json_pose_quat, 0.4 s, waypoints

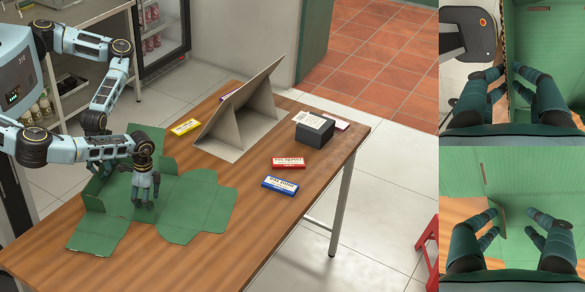R 563 -79 834, 0 -4 -100, 0 100 -4, 45, tips 18 -31 131, 19 30 131, -19 31 131, -19 -31 131. L 362 10 829, 0 0 -100, 100 0 0, 0, tips 19 5 130, 19 -7 130, -19 -6 130, -19 6 130. Base. Camera 1140 -1170 1984, -23 76 -61, 96 29 0
{"right": {"position": [0.563, -0.079, 0.834], "rotation": [0.001, 0.000, -1.000, 0.019], "gripper": 0.045, "thumb": [0.018, -0.031, 0.131], "index": [0.019, 0.030, 0.131], "middle": [-0.019, 0.031, 0.131], "ring": [-0.019, -0.031, 0.131]}, "left": {"position": [0.362, 0.010, 0.829], "rotation": [0.000, 0.706, 0.709, -0.002], "gripper": 0.000, "thumb": [0.019, 0.005, 0.130], "index": [0.019, -0.007, 0.130], "middle": [-0.019, -0.006, 0.130], "ring": [-0.019, 0.006, 0.130]}, "base": [0.000, 0.000, 0.000]}

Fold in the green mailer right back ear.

{"right": {"position": [0.563, -0.055, 0.809], "rotation": [0.001, -0.001, -1.000, 0.000], "gripper": 0.044, "thumb": [0.019, -0.030, 0.131], "index": [0.019, 0.032, 0.131], "middle": [-0.019, 0.030, 0.132], "ring": [-0.019, -0.030, 0.132]}, "left": {"position": [0.362, 0.009, 0.828], "rotation": [0.000, 0.709, 0.705, -0.002], "thumb": [0.019, -0.018, 0.116], "index": [0.019, 0.033, 0.094], "middle": [-0.019, 0.032, 0.096], "ring": [-0.019, -0.032, 0.097]}}
